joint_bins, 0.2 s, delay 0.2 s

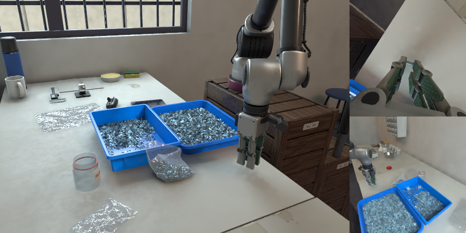R joints -60 36 118 2 26 127, 554 302 47, -2 -1 -100, 93 37 -2, 18. Camera 1035 818 477, -39 -82 -41, -91 42 2

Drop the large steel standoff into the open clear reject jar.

129 122 127 128 135 127 36
